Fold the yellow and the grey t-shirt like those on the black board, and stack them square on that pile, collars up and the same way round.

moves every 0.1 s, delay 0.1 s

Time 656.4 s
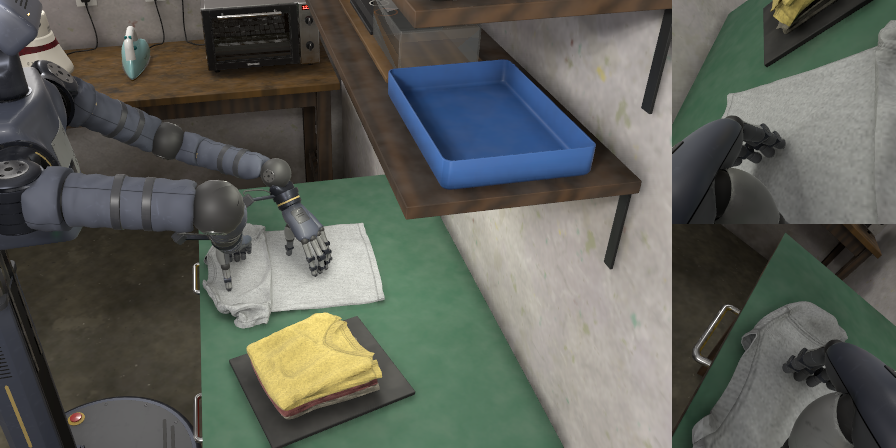C534 R427761582500600502496498600095t515491624i521601625m504601626r487602622l472601604e441661498 L469760591501600499435502576093t515507624i521399625m504399626r487398622l472399604e384705645

hold
Rt501502501m501501500
hold
hold
L502500500t501501500
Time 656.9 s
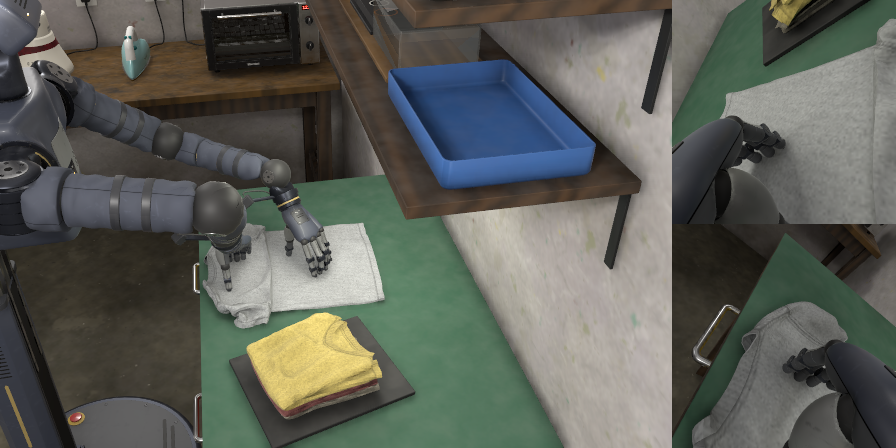C534 R427761582500600502496498600095t515491624i521601625m504601625r487602622l472601604e441662498 L469761591501600499435501576093t515507624i521399625m504399626r487398622l472399604e384705645

Rt501503501 L504500501
L507501501
L509501501
Rm501501499 L510500501
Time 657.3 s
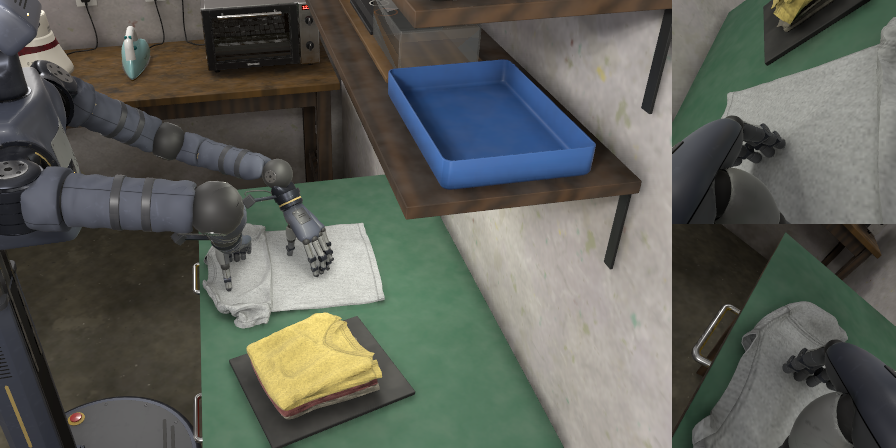C534 R426761582500600502496499600094t515492624i521601625m504601625r487602622l472601604e441662498 L471761591501600499435501576095t516509624i521399625m504399626r487398622l472399604e385705644

L510500501t499498500m500499500
L509500501
Rm501500500 L509500502m499499500
L509500501t499499500
